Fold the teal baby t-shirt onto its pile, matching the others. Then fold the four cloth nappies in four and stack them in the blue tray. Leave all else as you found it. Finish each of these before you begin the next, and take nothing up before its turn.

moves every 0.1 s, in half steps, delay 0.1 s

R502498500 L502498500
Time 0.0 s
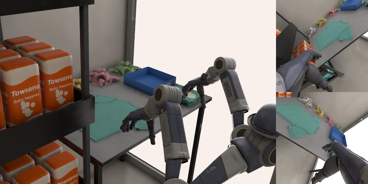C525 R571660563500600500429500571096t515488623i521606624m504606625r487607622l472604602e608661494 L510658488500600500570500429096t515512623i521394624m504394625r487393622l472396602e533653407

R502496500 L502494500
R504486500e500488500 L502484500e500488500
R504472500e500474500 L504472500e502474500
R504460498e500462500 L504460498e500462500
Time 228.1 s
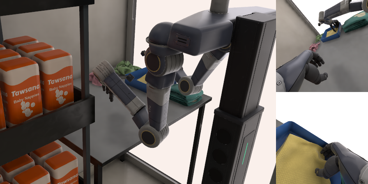C525 R546684668502600502577497564054t514513624i521582625m504582625r487582622l472585609e571651588 L479658564501598521492521403031t515476624i521430625m504430625r487430622l472428610e523661496

R497504494t501493500i499505500m500503500
R497504494t501490500i500506500m500503500r500503500l500502500
R497504492t501490500
R495504491t500489500m500504500r500504500l501501500
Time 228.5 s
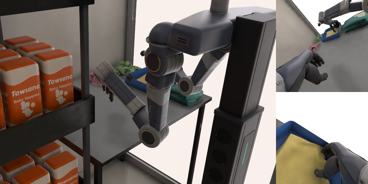C525 R545684667502600502577497564063t515509624i520587625m504586625r487586622l472589609e571651588 L479658564501598521492521403031t515476624i521430625m504430625r487430622l472428610e523661496

R495504493t500490500m500504500r500504500l500503499
R495504493t500492499i500501500m500504500l500503499
R497502494t500493499i500503500m500505500r500504500l500504498
R497502494m500503500
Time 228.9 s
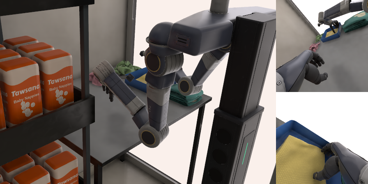C525 R544684666502600502577497564077t515499624i521590625m504590625r487591622l472592608e570651587 L479658564501598521492521403031t515476624i521430625m504430625r487430622l472428610e523661496

R497502494t500495500i500504500m500504500r500504500l500504498
R497502494t500497500
R497502494t500497500i500504500m500504500r500504500l499506497
R497502494
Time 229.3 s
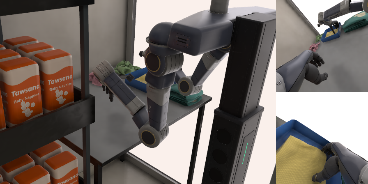C525 R543684665502600502577497564086t515493624i521594625m504595625r487595622l473592608e570651587 L479658564501598521492521403031t515476624i521430625m504430625r487430622l472428610e523661496

R495502493t500497500i500504500m500504500r500504500l499506497
R495502493t500498500
R497502494t500499500
R499502494t501501500
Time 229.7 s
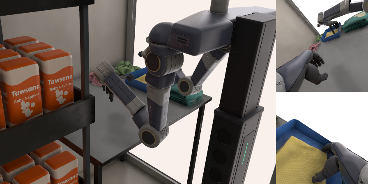C525 R542684664502600502577497564093t515491624i521599625m504599625r487599622l473595607e570651587 L479658564501598521492521403031t515476624i521430625m504430625r487430622l472428610e523661496

hold
Rt501502500
hold
R500496498502498498500t500502501
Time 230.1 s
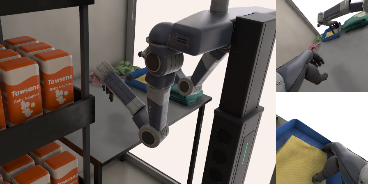C525 R542684664502600502577497564092t515492624i521599625m504599625r487600622l473596607e570651587 L479658564501598521492521403031t515476624i521430625m504430625r487430622l472428610e523661496

R500472498500496498500t500503501
R500446500500492498500
R500436502500488500500
R498440500500486500500t500503500i500496500m500496500r501496500l499501500
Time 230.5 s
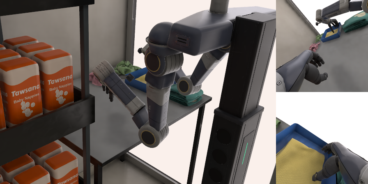C525 R542676664503600502574496567090t515495625i521599625m504599625r487600622l473596607e569651587 L479658564502598521492521402031t515476624i521430625m504430625r487430622l472428610e523661496

R498448500500484500500i500498500m500498500
R496452502500480500500t500509501i500495501m500497500r500494500l500498501
R494454501500476500500t500504500i500495500m500495500r500496500
R494456501500472500500i500496500r500495500l500496502
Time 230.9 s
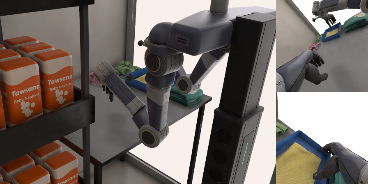C525 R541665665502600502564497577080t515501625i521595626m504596625r488594622l472595607e569650589 L479658564501598521492521403031t515476624i521430625m504430625r487430622l472428610e523661496

R492458503500470500500t500501499i500498499m500495500r500495500l500496502
R490462503502468500500t500502499i500497499m500495500r500495500l500496501
R490470501502470500500t500503500i500496500m500495500r500496500l500497501
R494480501500476500500t500505500i500494500m500495500r500496500l500497500
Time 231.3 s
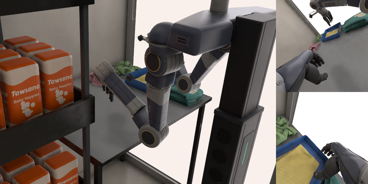C525 R538657665501600504544496590072t515503624i521590625m504589625r488588622l473588609e569649590 L479658564502598521492521402031t515476624i521430625m504430625r487430622l472428610e523661496

R494482501500480500500t500503500i500498500m500499500
R494482501500480500500t500507500i500496500m500499500r500496500l499499499
R494484501500478502500t500503500i500496500m500497500l499503499
R494486501500476500500t500503500i500497500m500499500r500497500l499500498
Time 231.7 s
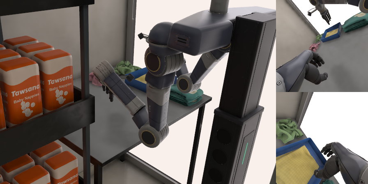C525 R537653666501600503529496596062t515509624i521585625m504586625r488584622l473583611e569649591 L479658564502598521492521402031t515476624i521430625m504430625r487430622l472428610e523661496

R492488501500476500500t500509500i500494500m500496500r500498500
R492488501500476500500t499505500i500496500m500495500r500497500l499502498
R492488501500476500500l500499499
R492488501500474502500t500502500i500498500m500499500r500496500l500496500
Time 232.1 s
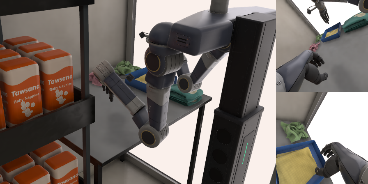C525 R535650667501600503511497599050t515515624i521579625m504581625r488581622l472584609e570649591 L479658564501598521492521403031t515476624i521430625m504430625r487430622l472428610e523661496

R492490501500474502500t501509499i500495500m500499500
R492492501500476500500t500502500i500499500
R496494500502484500500t500509499i500495500m500496500
Rt499496500i500501500m500497500
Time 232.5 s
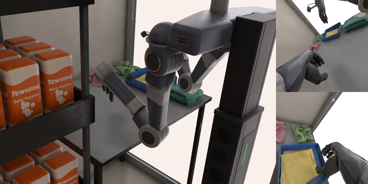C525 R533649667500600503492497600043t515520624i521577625m504580625r488578622l473580609e571649593 L479658564501598521492521402031t515476624i521430625m504430625r487430622l472428610e523661496

Rt500496500
hold
R496498498l500501500 L500498498t500501500i500499500m500499500r500499500l500499500
R473496493502498500500 L495494493502496500500
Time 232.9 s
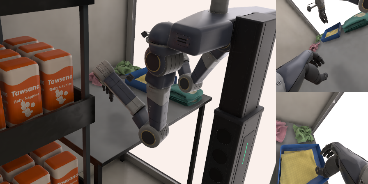C525 R532649667499600504491496600045t515517624i521577625m504577625r488578622l473580609e571650592 L479658564501598521492521402031t515476624i521430625m504430625r487430622l472428610e523661496

R445494487506496501500t500499500i500501500m500501500r500501500 L489490487504492498500t500502500i500499500m500498500r500498500l500498500
R434492481508494501500 L488490483506488499500m500499500
R432494479508494501500t500499500i500501500 L488488483506488501500i500499500m500499500
R436496478506494501500 L487486485504488500500m500499500
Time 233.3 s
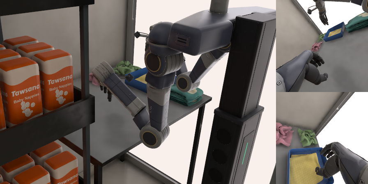C525 R521647664499600508488492599047t515516624i521578625m504578625r488578622l473580609e568648592 L477657562501597524498524403034t514478624i521429625m504428625r487428622l472426610e524661495

R438498478508494501500t500499500i500501500m500501500r500501500l500501500 L487488485504488500500t501502500i500498500r500499500l500499500
R438498478508494503500 L487488485504490500500m500499500
R438498474508492503500t500499500l500501500 L489488485504490500500i500498500m500498500r500498500l500498500
R440500474508492503500 L487488485504488500500t500501500i500499500
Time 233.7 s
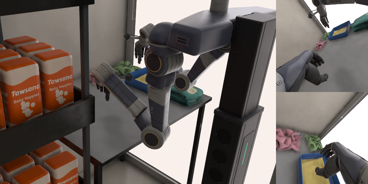C525 R506647660498599513484487598048t515515624i521579625m504579625r488579622l473581609e564647591 L474654559498596527506527404037t515479624i521427625m504427625r487427622l472425610e525661494

R440502472508494501500t500499500i500501500m500501500r500501500l500501500 L488488483506488501500t500502500i500499500l500498500
R442506472508494501500 L487488485506488501500m500499500
R443508470508492503500t500499500 L489488485504488500500i500499500m500499500r500499500l500498500
R443510470510492503500 L489488485504490500500t500501500i500499500m500499500
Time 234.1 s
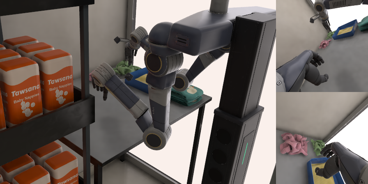C525 R493648654496598519478481596050t515515624i521579625m504580625r488580622l472582609e561645589 L471651556495595530515530406040t515481624i521426625m504426625r487425622l472423610e526661493

R443512468510492503500t500499500i500501500r500501500l500501500 L487488485504490500500t500502500i500498500m500498500r500498500
R445514468508492503500 L487488485504488502500m500499500
R451514469508492503500 L489490485504488502500t500501500
R470508479506494503500 L495492489
